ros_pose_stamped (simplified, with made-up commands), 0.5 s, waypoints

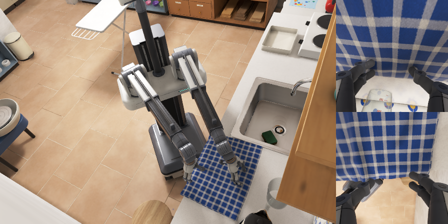R 712 -30 980, 0 -1 -100, 71 -71 1, 70, tips 0 -44 145, 12 43 147, -12 43 147. L 804 218 929, 35 26 -90, -71 70 -7, 69, tips 0 43 145, 12 -43 147, -12 -43 146. Camera 1329 -107 2336, -62 4 -78, 28 94 -17
right_pose: {position: {x: 0.7121, y: -0.0305, z: 0.9800}, orientation: {x: 0.924, y: 0.382, z: 0.000, w: 0.004}}
right_gripper: {position: 0.0700}
right_thumb: {thumb_x: 0.0000, thumb_y: -0.0442, thumb_z: 0.1451}
right_index: {index_x: 0.0115, index_y: 0.0427, index_z: 0.1465}
right_middle: {middle_x: -0.0115, middle_y: 0.0430, middle_z: 0.1465}
left_pose: {position: {x: 0.8043, y: 0.2177, z: 0.9293}, orientation: {x: -0.381, y: 0.897, z: 0.055, w: 0.216}}
left_gripper: {position: 0.0689}
left_thumb: {thumb_x: 0.0000, thumb_y: 0.0430, thumb_z: 0.1449}
left_index: {index_x: 0.0115, index_y: -0.0430, index_z: 0.1467}
left_middle: {middle_x: -0.0115, middle_y: -0.0429, middle_z: 0.1463}

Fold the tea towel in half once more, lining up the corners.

right_pose: {position: {x: 0.7122, y: -0.0302, z: 0.9800}, orientation: {x: 0.924, y: 0.382, z: 0.000, w: 0.004}}
right_gripper: {position: 0.0705}
right_thumb: {thumb_x: 0.0000, thumb_y: -0.0443, thumb_z: 0.1450}
right_index: {index_x: 0.0115, index_y: 0.0428, index_z: 0.1465}
right_middle: {middle_x: -0.0115, middle_y: 0.0431, middle_z: 0.1464}
left_pose: {position: {x: 0.8214, y: 0.2343, z: 0.9276}, orientation: {x: -0.381, y: 0.897, z: 0.056, w: 0.216}}
left_gripper: {position: 0.0699}
left_thumb: {thumb_x: 0.0000, thumb_y: 0.0442, thumb_z: 0.1451}
left_index: {index_x: 0.0115, index_y: -0.0427, index_z: 0.1470}
left_middle: {middle_x: -0.0115, middle_y: -0.0430, middle_z: 0.1462}
